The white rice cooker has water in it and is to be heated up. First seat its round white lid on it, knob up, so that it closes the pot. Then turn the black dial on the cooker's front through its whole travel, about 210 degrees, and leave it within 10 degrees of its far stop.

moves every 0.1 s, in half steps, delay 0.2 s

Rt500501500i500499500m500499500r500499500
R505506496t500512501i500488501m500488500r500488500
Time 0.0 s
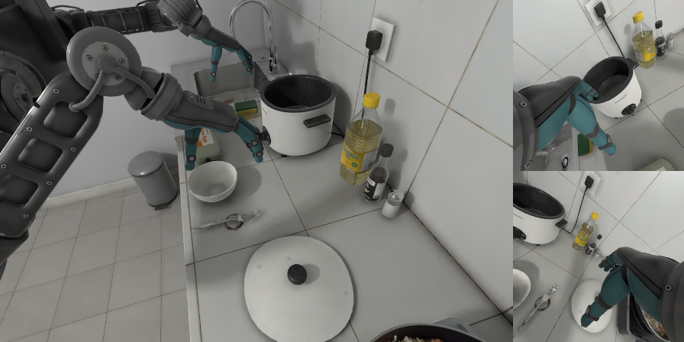C545 R476575335499600501597500525096t515488623i521606624m504606625r487607622e388574287 L473585440500600500403500475096t515512623i521394624m504394625r487393622e409557515

R512516489t500512501i500486501
R528532475t500514501i500487500m500488500r500489500
R544550462t500504500i500499500r500494500
R556564451499500497500t500509501i500496501m500497500r500493500
R562574445t500505500i500495500m500495500
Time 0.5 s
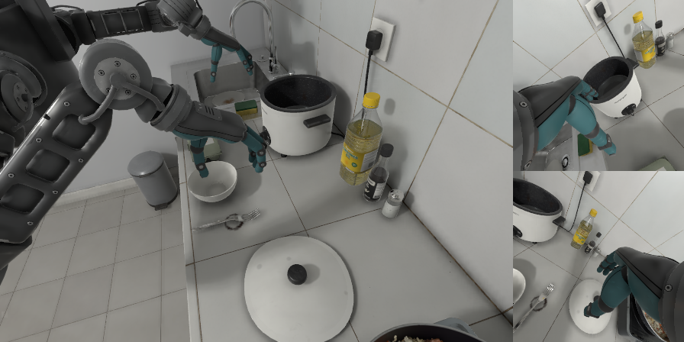C545 R482581330499600501597501525073t515503625i521590625m504592625r488592622e388575288 L473585440500600500403500475096t515512623i521394624m504394625r487393622e409557515

R563578443i500497500m500495500r500496500
R562582445i500498500
R557586449499500497500t500508500i500496500m500497500e509494501
R549594453t501518498i500490499m500495499
R543598459t500503500i500499500m500498500
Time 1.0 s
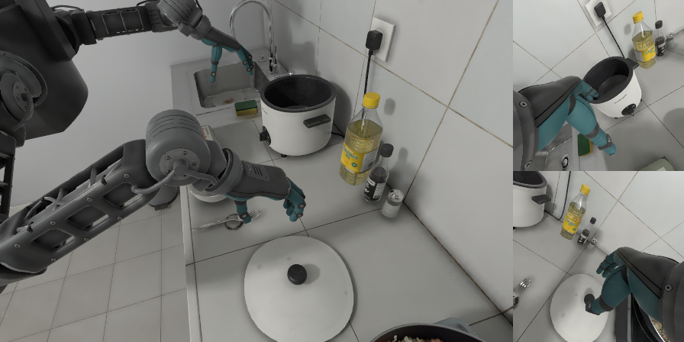C545 R499603316501600501597499525057t515513625i521584626m504585625r488586622e390575288 L473585440500600500403500475096t515512623i521394624m504394625r487393622e409557515

R538600467t500492500i500504500m500501500
R530592476
R520580484498500499500t500493500m500502500
R511562490
R506542494
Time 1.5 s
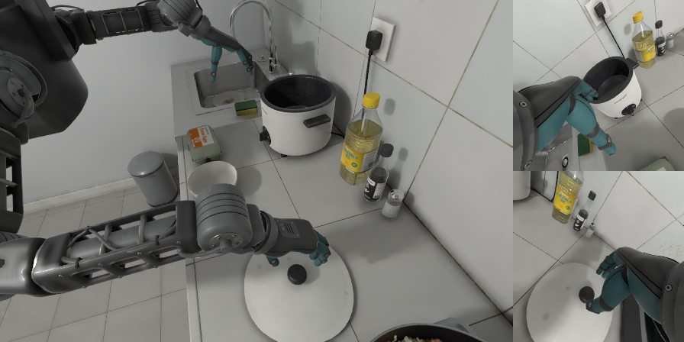C545 R506624309501600501597499525061t515509624i521585625m504585625r488586622e394581292 L473585440500600500403500475096t515512623i521394624m504394625r487393622e409557515

R504522498
hold
R500502500
hold
hold
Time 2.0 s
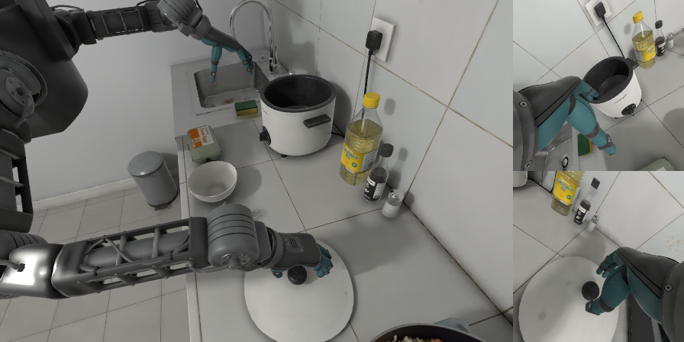C545 R507630308501600501597499525062t515508624i521585625m504586625r488586622e394583293 L473585440500600500403500475096t515512623i521394624m504394625r487393622e409557515

R500504500
R502512501
R502524501
R503530502499500497500
R501530503
R501522503
R502512501
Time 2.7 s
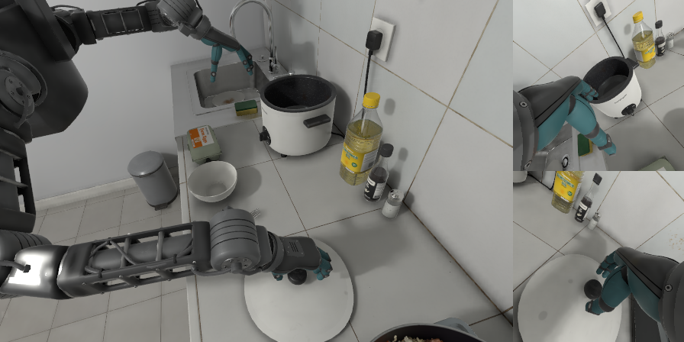C545 R508635309502600500597498525062t515508624i521585625m504586625r488586622e394586294 L473585440500600500403500475096t515512623i521394624m504394625r487393622e409557515

hold
hold
Rt500501500i500499500m500499500r500499500
Rt500512500i500488500m500488500r500488500
hold
Rt500511500i500488500m500488500r500488500
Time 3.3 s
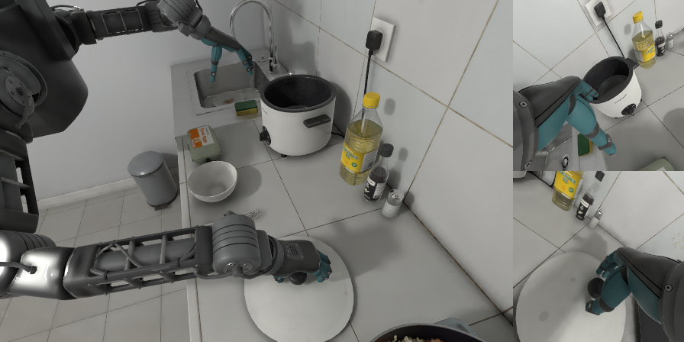C545 R508637309502600500597498525061t515509625i521584625m504585625r488585622e394587295 L473585440500600500403500475096t515512623i521394624m504394625r487393622e409557515

Rt500506500m500495500r500495500
Rt500497500i500494500m500495500r500495500
Rt500506499i500496499m500498499r500495500
Rt501519496i500490498m500496499
R498500499t502531492i499486496m500494498
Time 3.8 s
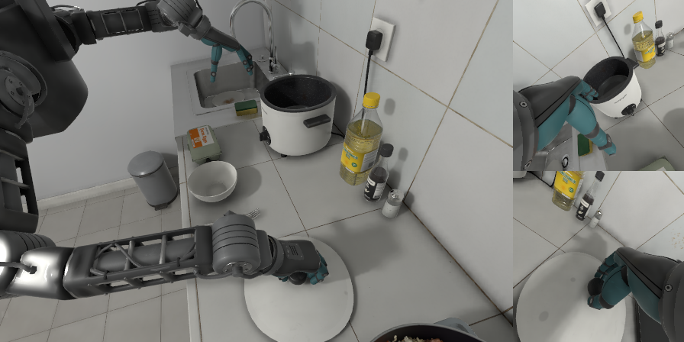C545 R508637309502600500597498525039t515516625i521571626m504571626r488570622e394587295 L473585440500600500403500475096t515512623i521394624m504394625r487393622e409557515

R500488500t503530491i499484495m500493497 L500504500503502499500
R502472501t503531491i499481495m501490497r500497500 L498510499507504500500
R503444509m501489497 L496522495512508500500
R503416521 L495536492519512500500
R504402545500498500500t503529491 L494548491526516500500
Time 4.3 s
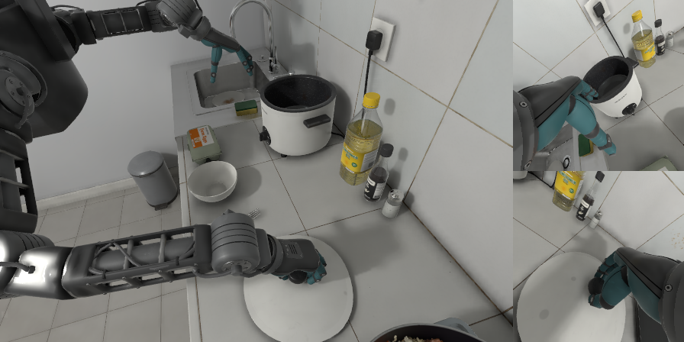C545 R507635309502600500597498525036t515521624i521571626m504572625r488566622e394585294 L472586440500600503403501477096t515512623i521394624m504394625r487393622e410557514

R504408572500494500500 L494554491532520499500
R505418591502492501500t502527492i499482495 L492556490533522500500
R504428600502492501500t502526493 L493556493533522500500
R504430603500492500500t502525493i499483495m500490497 L493556493533522500500
R503432602500492500500 L493554493533520500500e508496477
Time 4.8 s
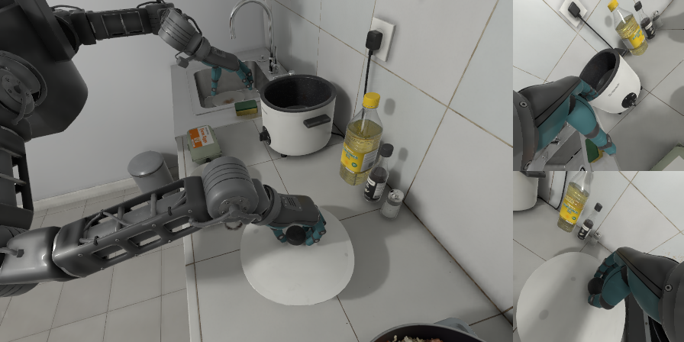C545 R508613325502600500596498529035t515521624i522571626m504571626r488564622e400580294 L471599439502596528400504494096t515512623i521394624m504394625r487393622e411558509

R504432603501492498500t502524494e549508532 L494552491533520500500
R504432603501492498500i498484496m501491497e554504538 L495550492533522500500
R504432603500492500500 L495554492532522499500
R504434603502492501500i499485496 L494562494532522499500
R505438606502492501500 L496568495533520500500
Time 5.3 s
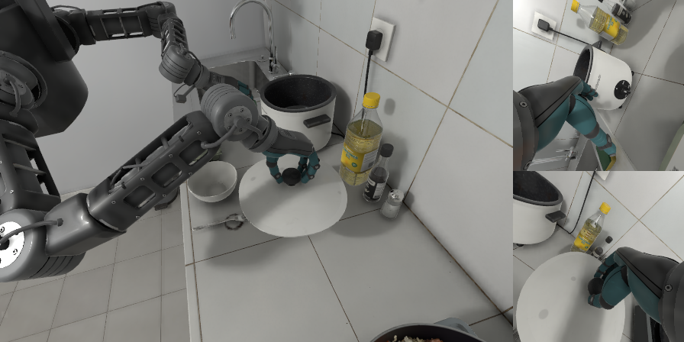C545 R508595354502600500593498536036t515520624i521571626m503571626r488564622e413582303 L469613438511582556401502516096t515512623i521394624m504394625r487393622e414558502

R508444608501492498500 L502574497533520500500
R512454613501492498500 L507568500529520500500
R516462615500494500500 L508552503524516499500
R521472619500492500500 L508534503517512499500e499522487
R523482618500492500500 L507524500e496528495
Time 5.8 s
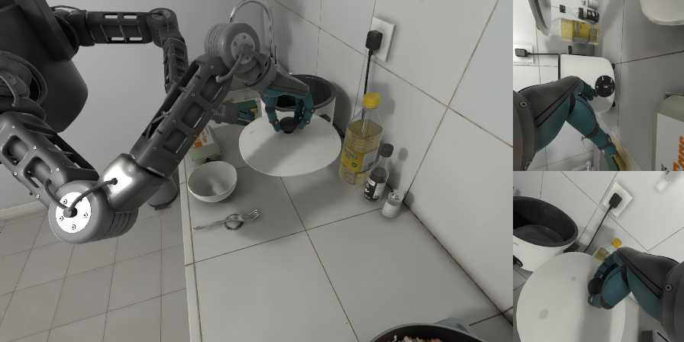C545 R510584379502600501591498542036t516520624i522571626m504571626r488564622e429582321 L470628438521566572405496531096t515512623i521394624m504394625r487393622e415563494

R526490617501492498500 L503514499502502501500e496522502
R526494617499494497500 L502506501
R529498617499492497500
R528498618501492498500
R529500617500492500500
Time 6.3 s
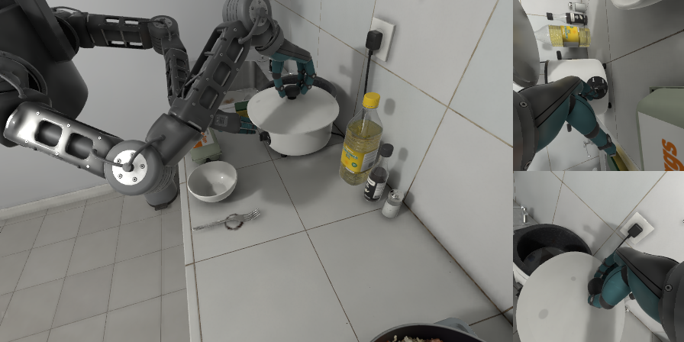C545 R516581409502600501588498547036t516520624i522571626m504571626r488564622e440579344 L471632439523562575406494534096t515512623i521394624m504394625r487393622e414567493

R527502616501490498500
R525506605501492498500
R520512587
R515516562
R508518539
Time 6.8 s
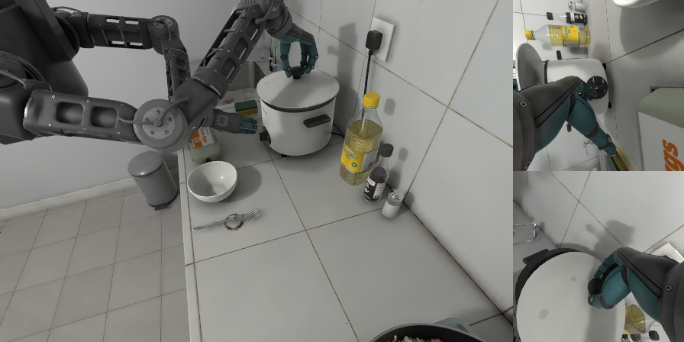C545 R522582438501600501584498554036t516520624i522571626m504571626r488564622e445573366 L471632439523562575406494534096t515512623i521394624m504394625r487393622e414567493

R504512519
R502504508
hold
hold
hold
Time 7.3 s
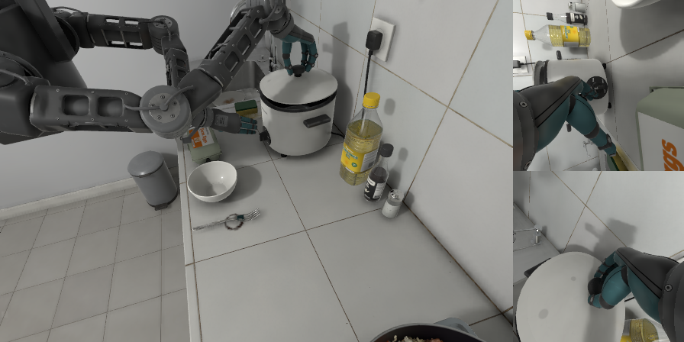C545 R523586445502600501584498554036t516520624i522571626m504571626r488564622e444572371 L471632439523562575406494534096t515512623i521394624m504394625r487393622e414567494

hold
R500504500498498499500
R497512501
R497520501
R497520501500498500500e498506492
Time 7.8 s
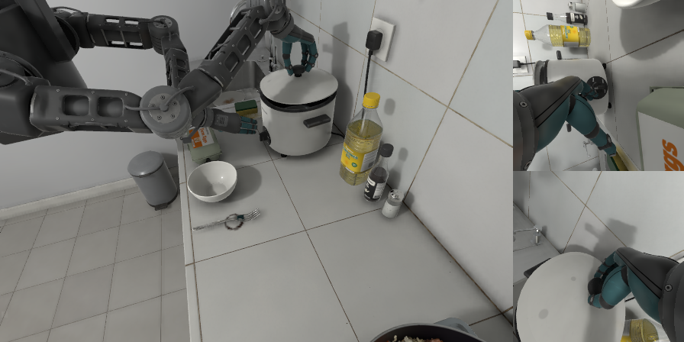C545 R523587445502600501584498554036t516520624i522571626m504571626r488564622e444573370 L471632439523562575406494534096t515512623i521394624m504394625r487393622e414567494

R500518500
R500512500
R500510500
Rt500524494i498484496m501490497
R502500501
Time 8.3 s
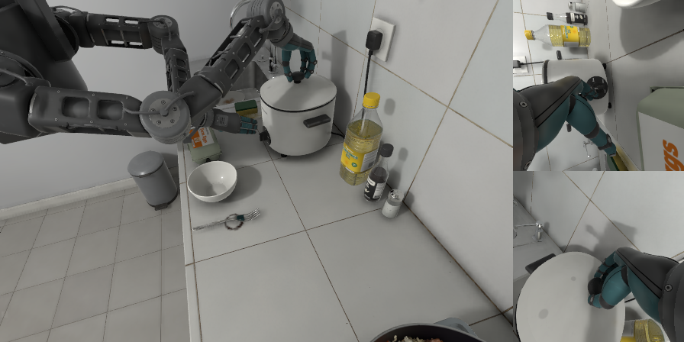C545 R523592445502600501583498555036t516520624i522571626m504571626r488564622e444575369 L471632439523562575406494534096t515512623i521394624m504394625r487393622e414567493

hold
R500500500
hold
R500502500t501519496i500488497m501493498
Rt500506499i500496499m500497499
R500498500t500499500i500501500m500501500r500501500
R500490500t500497500i499503500m500503500r500504500
R498480499t500495500i499505500m500505500r500506500
R497458498t500485499i500517499m500515499r500520500
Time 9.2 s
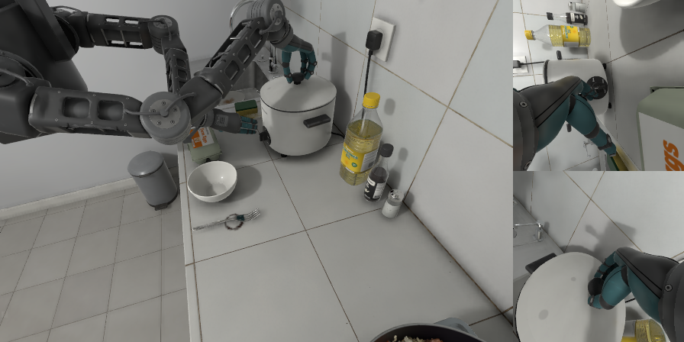C545 R523591445502600501583498555040t515518625i521573626m504573626r488566622e444575369 L471632439523562575406494534096t515512623i521394624m504394625r487393622e414567493

R492440495t500476499i500526499m500525499r500529500
R472426481t500478499i500525499m501523500r500526501
R449430464t500484499m500518500r500518499
R427442450i500505499m500509500r500510499
R418460446i500502500r500507499
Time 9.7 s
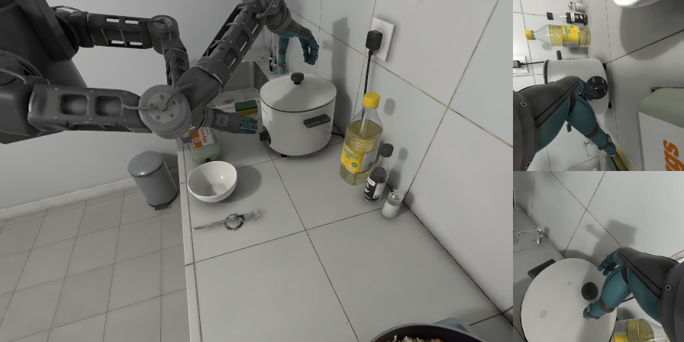C545 R519579443503600501583497555094t515492624i521603625m504600626r488598623e445571366 L471632439524562575406494534096t515512623i521394624m504394625r487393622e414567493

R423474450
R437480457
R456484469e496504466
R472490481e498498477
R487496491
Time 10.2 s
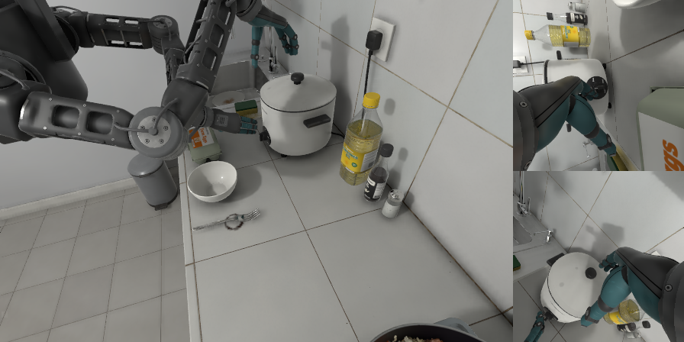C545 R501569430503600501583497555096t515488623i521605624m504606625r487606622e443576353 L471632439523562575406494534096t515512623i521394624m504394625r487393622e414567493

R495500497
hold
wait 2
Lm500502500
Li498500500m500519499r500511501
Li496500500m500544485r500542494
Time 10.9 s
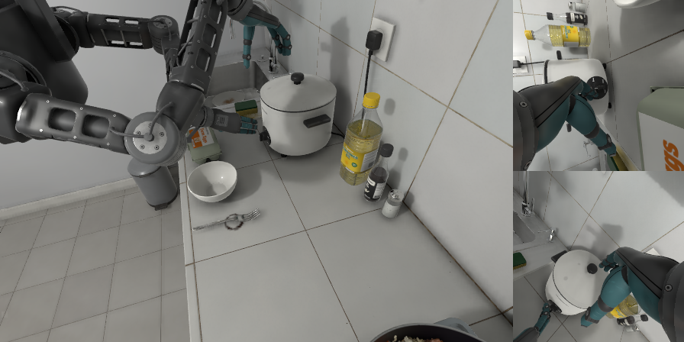C545 R499569428503600500583498555096t515487623i521606624m504606625r487606622e443576351 L471632439523562575406494534096t515512623i521394624m504394625r487393622e414567493

Li495500500m502554462r502563467
Lm502539457r503549448
Li498500500m502516471r502521457
Lr501502478
Lm500501494r500499492
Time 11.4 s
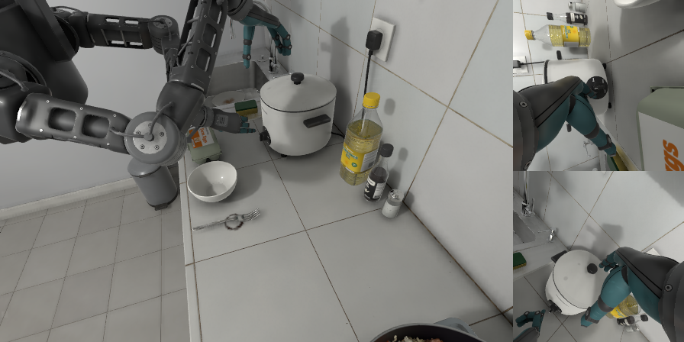C545 R499569428503600500583498555096t515487623i521606624m504606625r487606622e443576351 L471632439523562575406494534071t515512623i516396624m506456581r490461574e414567493

Lm500500495
Lr500500499
hold
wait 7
L503506502
L508510505
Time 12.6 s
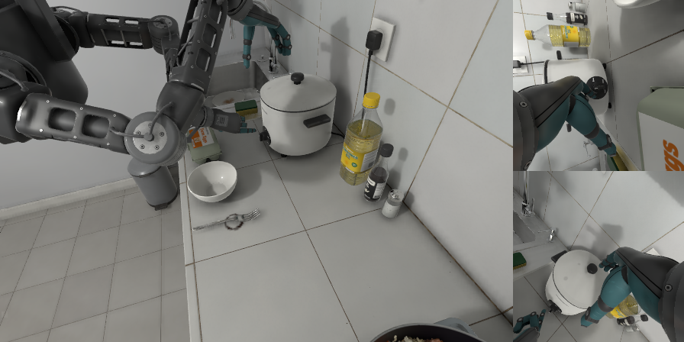C545 R499569428503600500583498555096t515487623i521606624m504606625r487606622e443576351 L471632439523562575406494534072t515512623i515394624m506456574r490460566e414567493

L513514509
L517510506
L517504497
L513498484e499514487
L509494475e498520482
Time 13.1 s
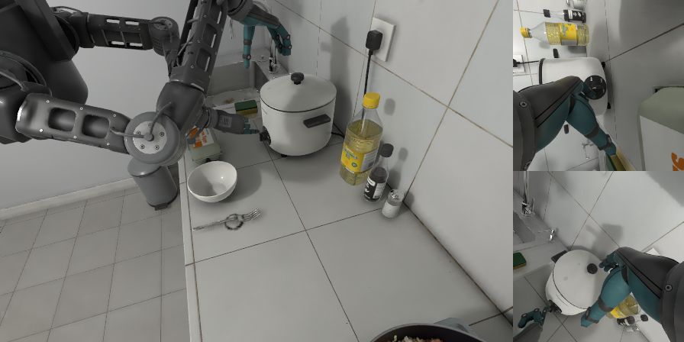C545 R499569429503600500583498555096t515487623i521606624m504606625r487606622e443576351 L475634439523562575406494534072t515512623i515394624m506456574r490460566e414568493

L509496475e497518483
L510500473e497518479
L508508477e495524478
L506516480e493526481
L504522486e492526487
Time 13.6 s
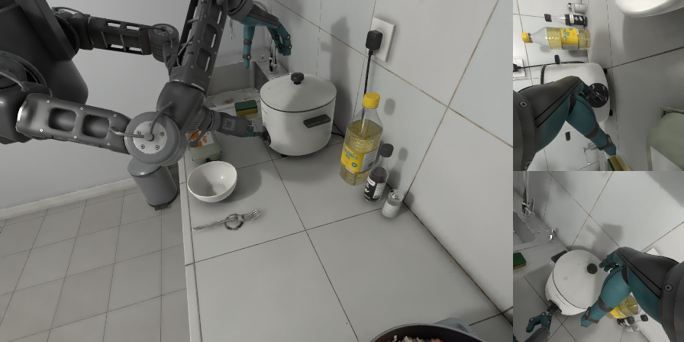C545 R499569428503600500583498555096t515487623i521606624m504606625r487606622e443576351 L477634434523562575406494534072t515512623i515395624m506456574r490460566e413573488

L502526494i501499500e491528492
L499526502i501499500e490528501
L496526509e490526508
L496522517e490524515
L494516520e491520518
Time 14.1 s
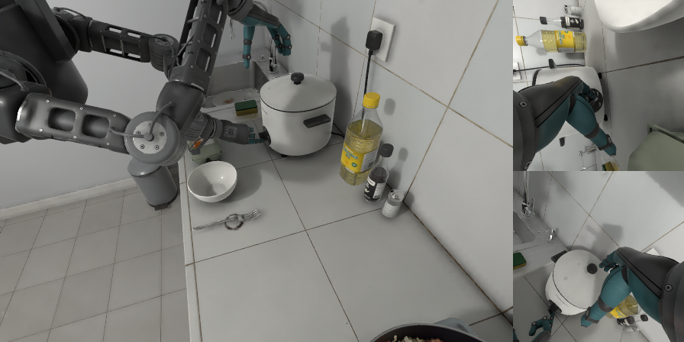C545 R499569428503600500583498555096t515487623i521606624m504606625r487606622e443576351 L477640432524562575406495534073t515512623i515393623m506456574r490460566e411580486

L495508516e491518518
L495504511e493516514
L497500508i500502501e493514510
Le495510504
L501500503
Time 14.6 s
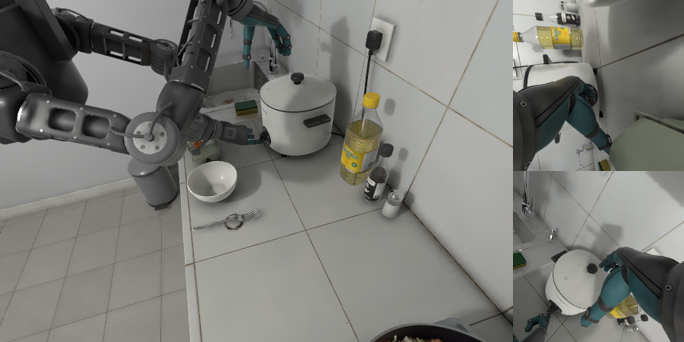C545 R499569428503600500583498555096t515487623i521606624m504606625r487606622e443576351 L476642436524562574406495534073t515512623i516393623m506456574r490460566e409584490

Li499502501
hold
Li498502501
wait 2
L497498501
L493496496e497510498
L486492488i498502501e492518495
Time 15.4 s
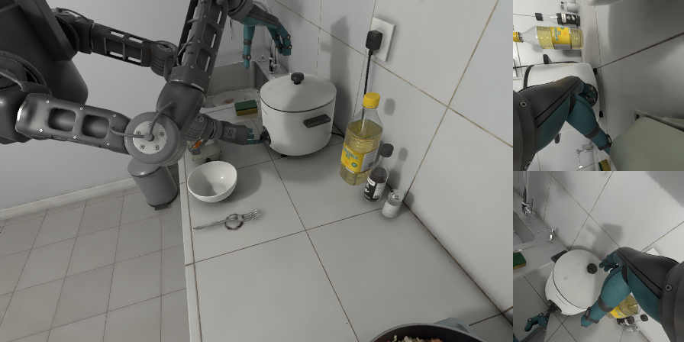C545 R499569428503600500583498555096t515487623i521606624m504606625r487606622e443576351 L476642436524562574406494535072t515512623i516394624m506456574r490460566e409585490

L481484481e495510492
L481466485e506488499
L486448496i500499500
L483432503i501498500
L477424502
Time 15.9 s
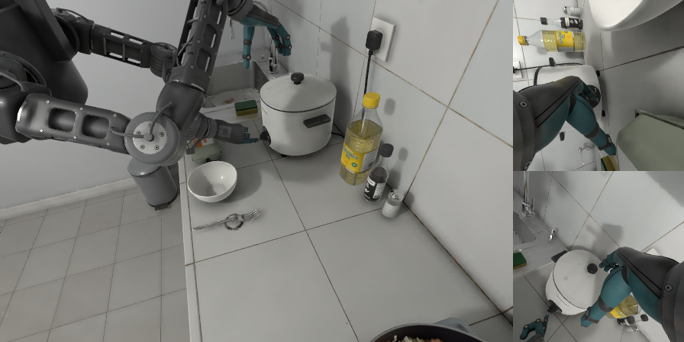C545 R499569428503600500583498555096t515487623i521606624m504606625r487606622e443576351 L472634433524562574406495534071t515512623i514395624m506456574r490460566e409585490

L467420495
L459422490e510470507
L457434489
L463448488
L473464490502500501500
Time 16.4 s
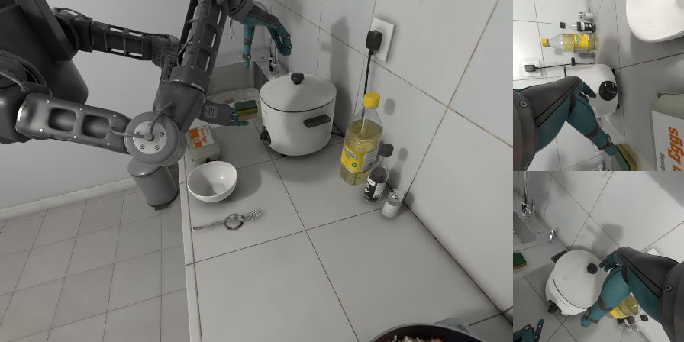C545 R499569429503600500583498555096t515487623i521606624m504606625r487606622e443576351 L463616432524562574406495535072t515512623i515395624m506456574r490460566e411578494

L481476492
L491486496
hold
hold
hold
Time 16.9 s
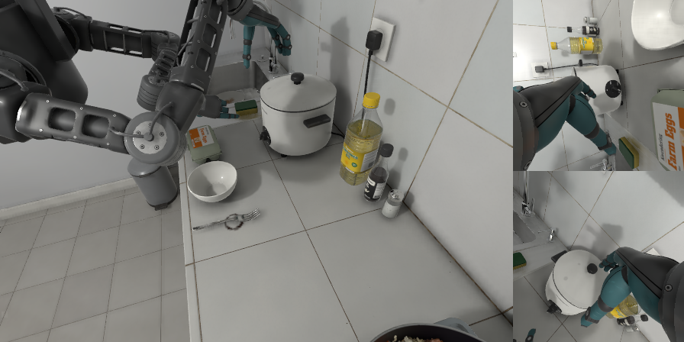C545 R499569428503600500583498555096t515487623i521606624m504606625r487606622e443576351 L459611430524562575406494535072t515512623i515395624m506456574r490460566e411577493

hold
hold
hold
hold
hold
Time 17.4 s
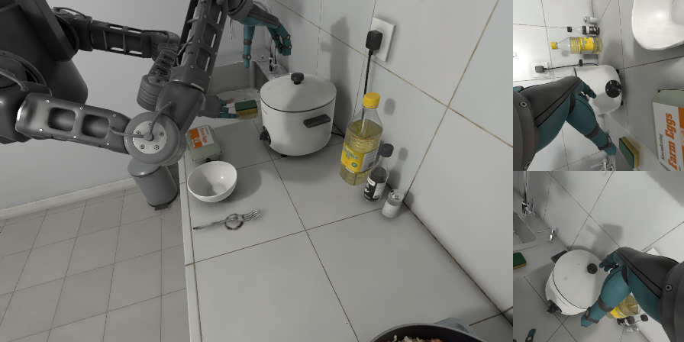C545 R499569428503600500583498555096t515487623i521606624m504606625r487606622e443576351 L459611430524562575406494534072t515512623i515395624m506456574r490460566e411577493

hold
hold
hold
hold
hold
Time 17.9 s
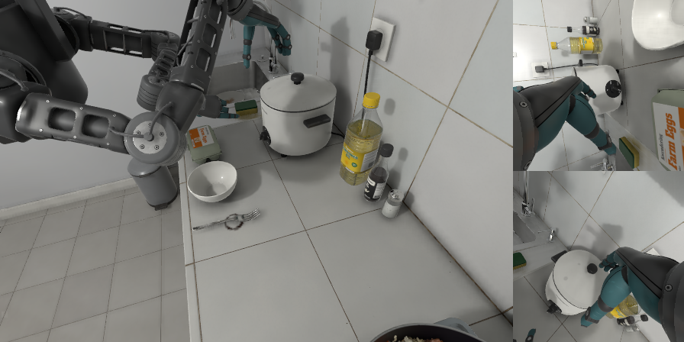C545 R499569428503600500583498555096t515487623i521606624m504606625r487606622e443576351 L459611430524562575406494534072t515512623i515395624m506456574r490460566e411577493

done
